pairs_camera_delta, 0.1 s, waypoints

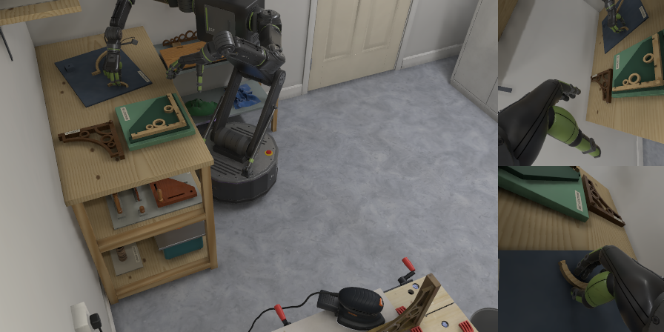R -632 -411 2310, 0 71 70, -9 70 -71, 22, tips 15 28 124, 24 65 125, 6 65 125, -10 40 66, -21 39 60. L -229 -304 1732, -32 84 44, 85 46 -26, 96, tips 15 12 123, 21 -106 124, 4 -106 125, -13 -107 122, -28 -104 102. Base. Camera 1370, 0 -71 -71

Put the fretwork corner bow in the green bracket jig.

R: position x=+0 y=+2 z=+2 grip=-1 thumb thumb_x=+0 thumb_y=+0 thumb_z=+1 index index_x=+0 index_y=+0 index_z=+0 middle middle_x=+0 middle_y=+0 middle_z=+1 ring ring_x=+0 ring_y=+0 ring_z=+1 little little_x=+0 little_y=+0 little_z=+0 | L: position x=+1 y=+0 z=+0 rotation rx=+0.3 ry=-0.1 rz=-0.2 | base forward=+0 left=+0 turn_left=+0.0
